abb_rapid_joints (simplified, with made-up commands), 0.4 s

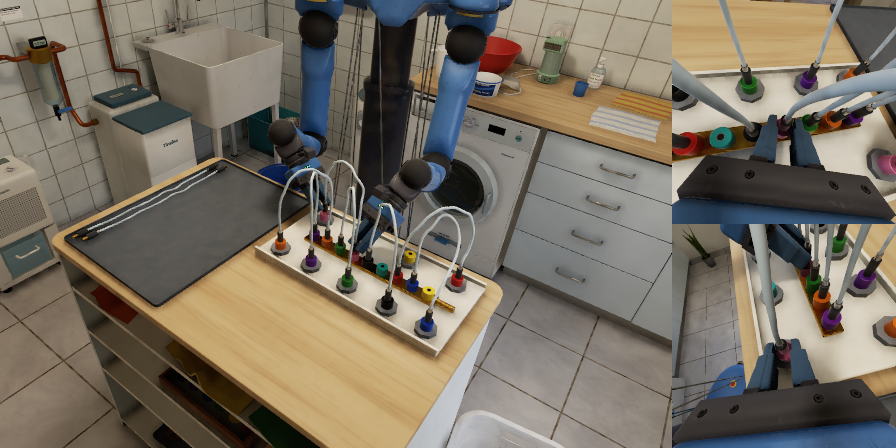R joints 5 0 128 40 -100 135, 472 -110 65, 38 60 -70, 84 -54 -1, 21. L joints -12 17 104 24 -81 152, 617 10 64, 51 -51 -69, -71 -70 0, 21. Torso joints 626. Base. Camera 1554 90 820, -79 -12 -60, -18 98 5
T_ROB_R: MoveAbsJ [5.4,-0.3,127.9,40.3,-100.2,135.1], v10, fine, tool0;
T_ROB_R: g_MoveTo 21.3;
T_ROB_L: MoveAbsJ [-12.1,17.2,104.1,23.6,-81.0,151.9], v10, fine, tool0;
T_ROB_L: g_MoveTo 21.3;
Set_torso [626.4];
Set_base [0.0,0.0,0.0];

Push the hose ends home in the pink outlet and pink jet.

T_ROB_R: MoveAbsJ [3.1,3.4,130.6,39.4,-103.7,139.9], v100, fine, tool0;
T_ROB_L: MoveAbsJ [-13.2,21.7,104.5,22.0,-86.2,154.6], v100, fine, tool0;
Set_base [0.0,0.1,0.0];
